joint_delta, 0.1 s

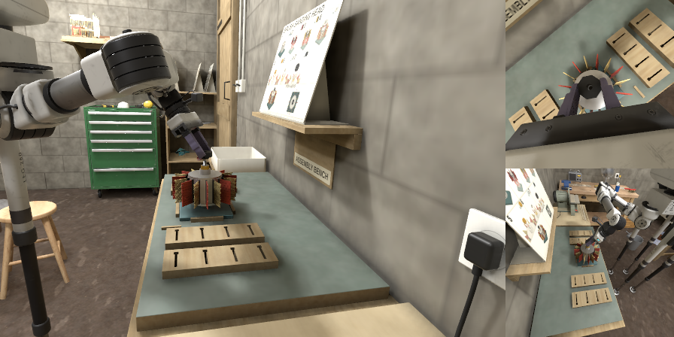R joints 40 106 -82 136 -104 102 119, 639 115 208, 53 -24 -81, -40 -92 0, 38. Torso joints 613. Base. Camera 632 -762 377, 17 96 -24, 99 -16 3

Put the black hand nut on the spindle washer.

R499497493502494497503490 B500500500
